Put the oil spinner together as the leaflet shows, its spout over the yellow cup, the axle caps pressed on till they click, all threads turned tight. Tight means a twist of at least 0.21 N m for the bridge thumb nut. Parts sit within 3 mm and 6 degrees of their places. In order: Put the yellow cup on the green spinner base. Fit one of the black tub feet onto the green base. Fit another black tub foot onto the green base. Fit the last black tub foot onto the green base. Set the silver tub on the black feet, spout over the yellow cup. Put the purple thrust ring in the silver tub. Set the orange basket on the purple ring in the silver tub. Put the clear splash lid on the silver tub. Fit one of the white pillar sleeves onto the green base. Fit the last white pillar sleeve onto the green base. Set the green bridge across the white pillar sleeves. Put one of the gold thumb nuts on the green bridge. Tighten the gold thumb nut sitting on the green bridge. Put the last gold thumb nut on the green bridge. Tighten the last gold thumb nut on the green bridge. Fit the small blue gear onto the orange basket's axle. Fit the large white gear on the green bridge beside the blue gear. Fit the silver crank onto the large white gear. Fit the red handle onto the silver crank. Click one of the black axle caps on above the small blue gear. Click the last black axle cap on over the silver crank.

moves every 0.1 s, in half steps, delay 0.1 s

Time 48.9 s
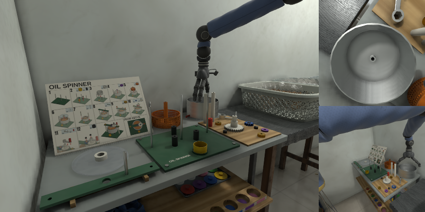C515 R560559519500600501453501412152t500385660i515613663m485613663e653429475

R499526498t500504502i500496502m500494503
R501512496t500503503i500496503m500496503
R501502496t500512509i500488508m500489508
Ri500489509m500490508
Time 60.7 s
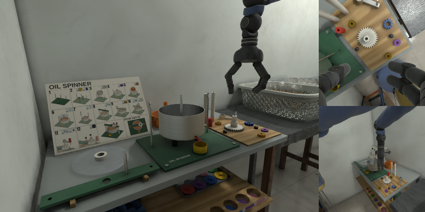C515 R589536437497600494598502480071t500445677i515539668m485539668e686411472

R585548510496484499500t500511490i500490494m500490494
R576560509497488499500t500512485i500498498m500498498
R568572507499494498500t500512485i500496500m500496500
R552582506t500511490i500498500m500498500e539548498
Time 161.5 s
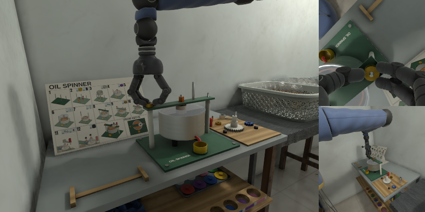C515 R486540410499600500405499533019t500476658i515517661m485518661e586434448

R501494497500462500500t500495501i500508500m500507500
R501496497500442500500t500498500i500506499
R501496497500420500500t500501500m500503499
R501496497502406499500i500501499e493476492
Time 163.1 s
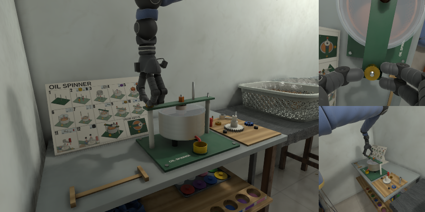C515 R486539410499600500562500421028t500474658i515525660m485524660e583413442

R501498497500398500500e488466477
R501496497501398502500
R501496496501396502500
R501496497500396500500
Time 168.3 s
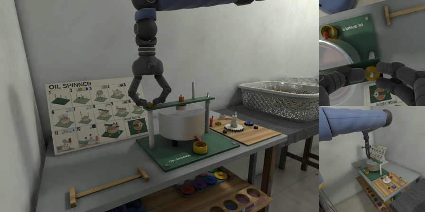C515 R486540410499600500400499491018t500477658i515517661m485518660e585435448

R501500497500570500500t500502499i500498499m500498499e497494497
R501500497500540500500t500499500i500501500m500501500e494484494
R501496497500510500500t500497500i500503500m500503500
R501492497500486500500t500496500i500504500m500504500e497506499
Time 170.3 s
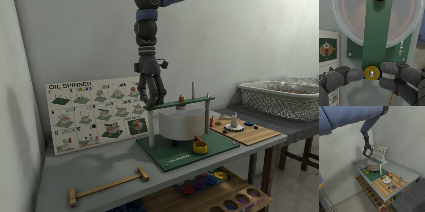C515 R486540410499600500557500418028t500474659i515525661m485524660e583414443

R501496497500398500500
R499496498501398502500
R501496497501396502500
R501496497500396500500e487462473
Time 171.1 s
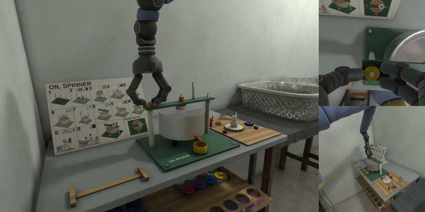C515 R486540410499600500584501555028t500474659i515525661m485524660e579397432

R501494497500392500500
R501498497500394500500
R499498498500394500500e479468456
R499496498501392502500
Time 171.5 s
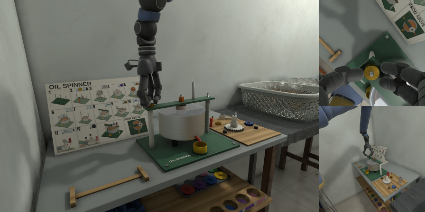C515 R486540410500600500519500598028t500474659i515525661m485524660e576388424

R501496496500392500500t500501500i500498500m500499500
R501498497500412500500t500505500i500494500m500495500
R499504498500440500500e492508496
R499504498500466500500t500504500i500494500m500495500
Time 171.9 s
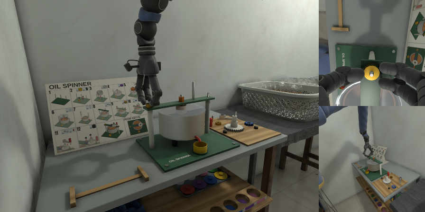C515 R486540410500600500451500587023t500476659i515522661m485522660e573380414

Rt500498500i500494500m500495500
R500500500i500494499m500495500
Rt500499500i500499499m500499500
Rt500504499i500498498m500499499
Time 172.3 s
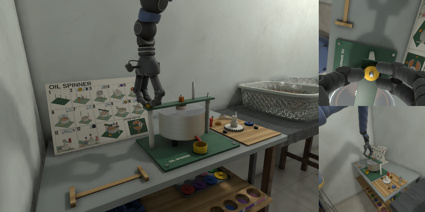C515 R486540410500600500442500582019t500475658i515516661m485517660e573381415

R501500497501506502500
R501500497501514502500t500506498i500496498m500497498
R501500497500528500500e507532534
R501500497500542500500t500506498i500495498m500496498e513548553
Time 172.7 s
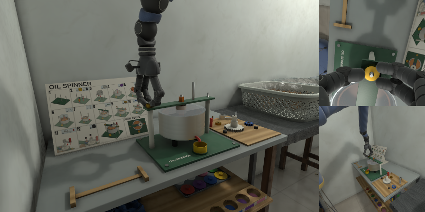C515 R486540410499600500448499585018t500477658i515517660m485518660e573381416

R499502498500564500500i500494497e521570569
R501500497500590500500t500506498m500495498
R501500497500606500500t500507498i500494497
R499502498499608498500
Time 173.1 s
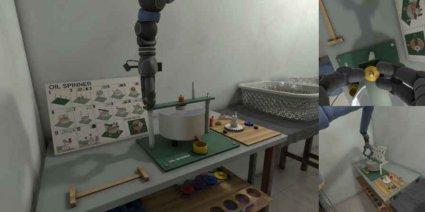C515 R486540410499600500498500600018t500477658i515517660m485518660e578392428

R499502498499606498500t500508497i500493497m500494497
R499502498500606500500
R499502498500606500500
R499502498500606500500t500509496i500491496m500492497
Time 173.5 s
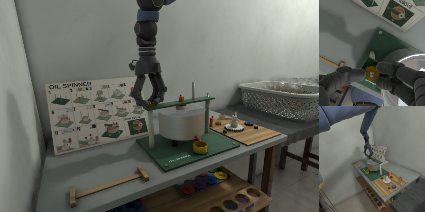C515 R486540410499600500569501573018t500477658i515517661m485518660e581402436

R499502498499606498500
R499502498499602498500
R499502498502594499500t500510495i500490495m500491495e500538513
R499502498502590499500e498528507
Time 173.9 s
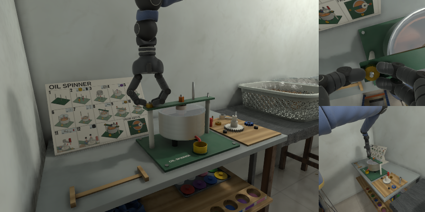C515 R486540410499600500600501499018t500477658i515517661m485518660e583412441

R499502498500594500500e501526508
R499502498500600500500t500512494i500489494m500490495
R499502498500602500500
R499502498500602500500e502542512
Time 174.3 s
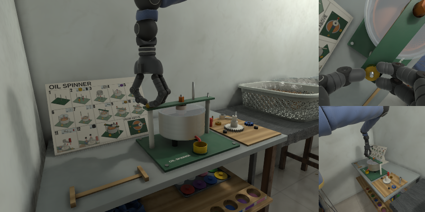C515 R486540410499600500581501441018t500477658i515517661m485518660e583416443

R499502498500602500500t500513494i500488494m500489494
R499502498500602500500
R499502498500602500500e503540509
R499502498499602498500
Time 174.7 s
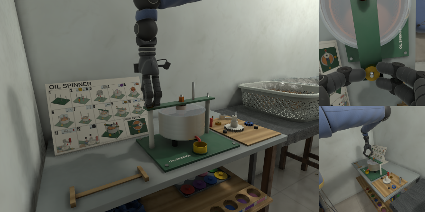C515 R486540410499600500520500402018t500478658i515517661m485518660e584424446

R499502498500602500500
R499502498500602500500e502532506
R499502498500602500500
R499502498500602500500
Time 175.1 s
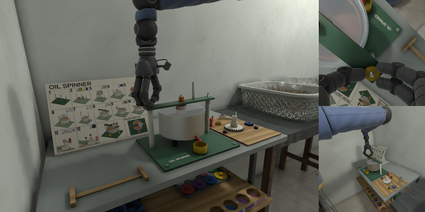C515 R486541410499600500449500414018t500478658i515517661m485518660e585430447

R499502498500600500500
R499502498500600500500
R499502498500600500500i500487493m500488494e501520502
R499502498500596500500e497490497
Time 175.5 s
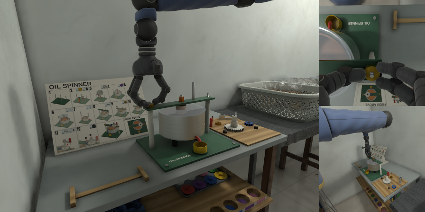C515 R486541410499600500405499470018t500478658i515517661m485518660e586437448

R500502500500592500500
R500502500500578500500e500500500
R499498498500496500500e500502500
hold
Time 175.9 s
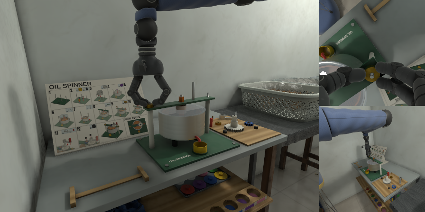C515 R486541410499600500403499524017t500478658i515515661m485519661e586435448

hold
hold
hold
R499502498500514500500e497490497
R499504498500526500500e494480494
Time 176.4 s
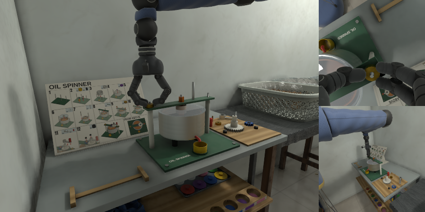C515 R486540410499600500400499510017t500478658i515516661m485518661e586435448

R499504498500528500500e493472492
R497504499500524500500e496474493
R498504501500516500500
Rm500486492
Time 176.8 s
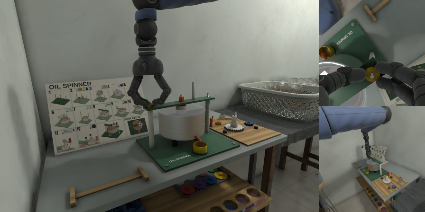C515 R486540410499600500403499526017t500478657i515515661m485519661e585429447

hold
hold
R500502500t500506498i500495497m500493497e497494497
R500500500t500501500i500501500m500500501e496484495
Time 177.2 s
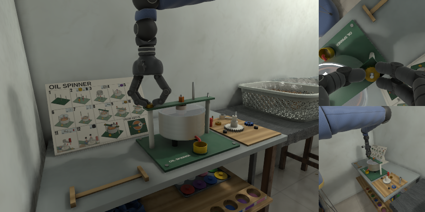C515 R486540410499600499404499527017t500477657i515515661m485519661e585428447

Rt500498500i500502500m500501500
Rt500497500i500503500m500503500
R500500500t500496500i500504500m500505500
Rt500495501i500509500m500505500
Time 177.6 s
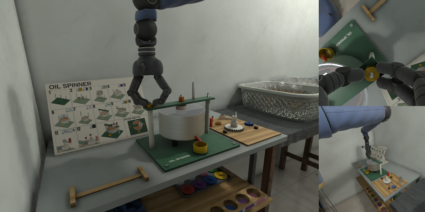C515 R486541410499600499404499528021t500475657i515517661m485520661e584426446

Rt500496502i500509500
R501496496t500499501i500506499m500502499
R501492496t500502500i500501499
R501468497t500503500e499460492
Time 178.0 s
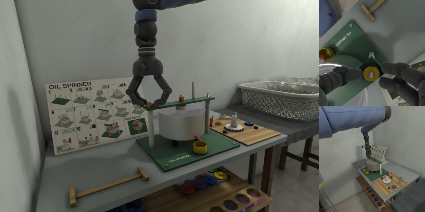C515 R486541410499600500404499529031t500471659i515526660m485525660e585426446

R506440500i500499500e503412482
R520412508e522398491
R536406520500498500500t500499500i500501500e542418507
R542428526500480500500t500499500i500501500
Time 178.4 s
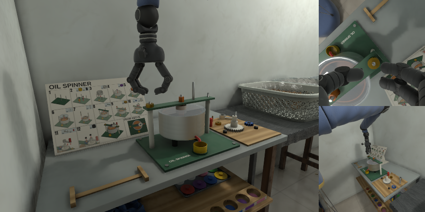C515 R488527412499600500404499529028t500474659i515525660m485525660e587410444

R540458525499458498500
R530480522499440498500
R524488515499430498500e518474503
R525492513502426499500e517472501
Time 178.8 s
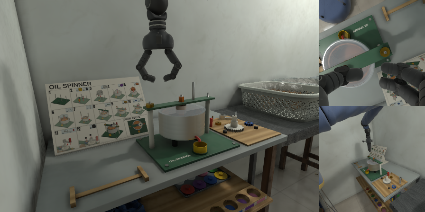C515 R496519417499600500400499495030t500473659i515526660m485525660e596400447

R528490516502424499500e522472503
R539494521500424500500e530476507
R545496527500426500500e535476512
R548498531500426500500e538478513
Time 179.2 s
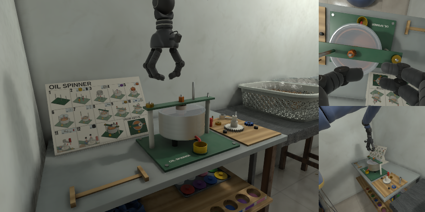C515 R503518422499600500418499442030t500473659i515526660m485525660e602393448

R548496531500426500500e537476511
R548498531499426498500
R548496531502424499500
R548498531502424499500e544504524
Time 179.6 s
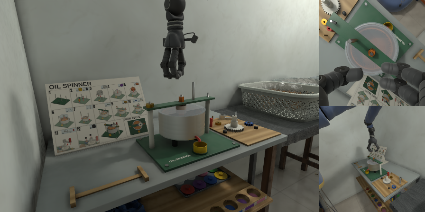C515 R513518429499600500461500408030t500473659i515526660m485525660e611387451

R550496530500426500500e549510528
R550498532500426500500e549512526
R550496530502424499500e549516528
R550498530501426497500e546514525
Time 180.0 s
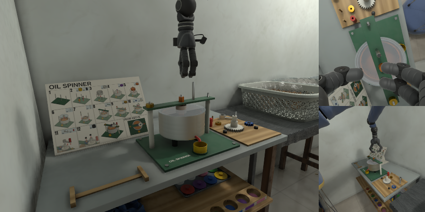C515 R524518436499600500516501401030t500473659i515526660m485525660e622387456

R547498529499426498500e549522528
R547496529500426500500e551518525
R548498531502424499500
R548496531502424499500e549514520
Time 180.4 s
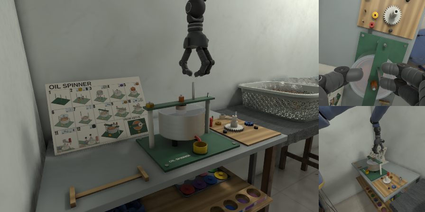C515 R535518443499600500566501425030t500473659i515526660m485525660e634390461

R550498530502426499500e554524522
R550498532500426500500e554510516
R548496531500424500500
R545498527502424499500e547516516
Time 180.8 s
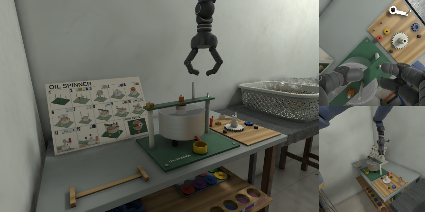C515 R545518451498600500596502472030t500473659i515526660m485525660e645391465

R542500526502426499500e546528519
R540504525500426500500e540518512
R537506524500426500500e533502504
R533508518502426499500e533520510
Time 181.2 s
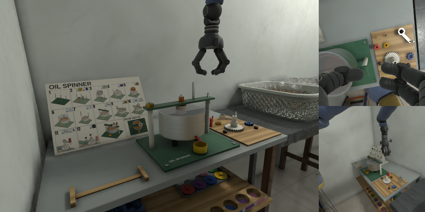C515 R554519457498600500596502527030t500473659i515526660m485525660e656394467

R531510517502424499500e532532515
R528512516502424499500
R527516517500430500500
R534538520500450500500e530538515
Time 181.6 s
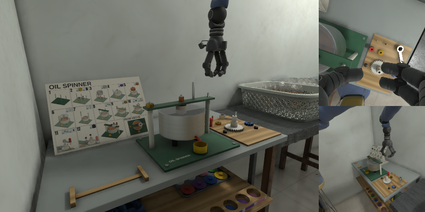C515 R561522461498600500567501574030t500473659i515526660m485525660e663397469

R545566527500472500500e542570524
R542590526
R527604517502498499500
R510608505
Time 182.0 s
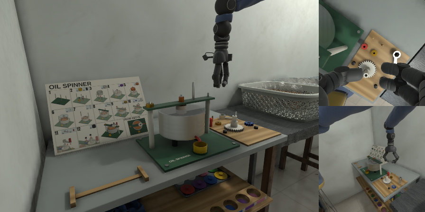C515 R569538467499600500553501585030t500473659i515526660m485525660e670408473

R502610499e475562513
R501610496e474560511
R501606496
R501586497e490568509
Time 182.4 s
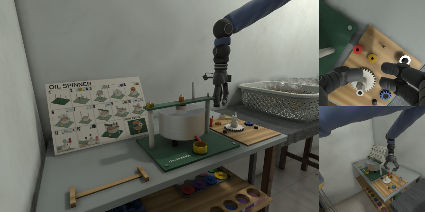C515 R569565468500600500552500585030t500473659i515526660m485525660e663423476

R501560497e505566509
R499530498e508544506
Re505518503
hold
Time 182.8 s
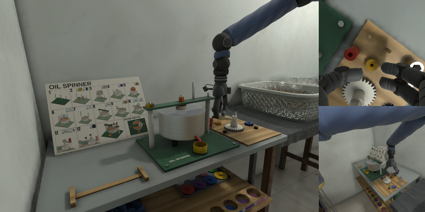C515 R570574468499600500553500585030t500473659i515526660m485525660e663431477

hold
hold
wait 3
R499496496
hold
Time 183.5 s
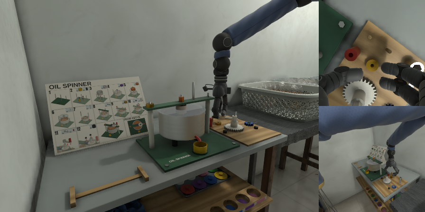C515 R569574468499600500553500585030t500473659i515526660m485525660e663432477

hold
hold
R500516500e501530502
R500536500e503554503
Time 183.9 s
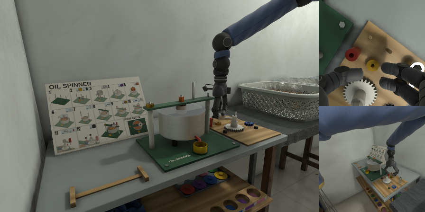C515 R569574468499600501553500585030t500473659i515526660m485525660e663432477

R500546500
R498540501t500505500i500496500m500496500
R497524497t500512500i500488500m500489500
R501510496t500502499i500498499m500499499
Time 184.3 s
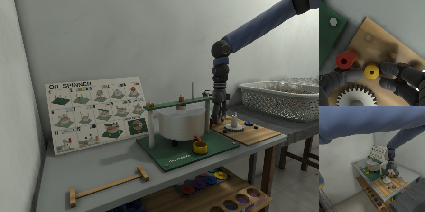C515 R569583468499600500553500585029t500474659i515525660m485524660e662440477

Rt500501498i500499499m500499499
Rt500503496i500499497m500497496
Rt500502499i500499499m500498499
Rm500498500
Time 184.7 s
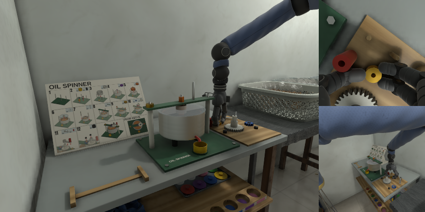C515 R569584468499600500553500585020t500478657i515521659m485521659e662441477

Rt500501500i500499500m500497500
R499496498498498501500t500503500i500498500
Rt500503499
R499498498500500500500t500504499i500497499m500496499
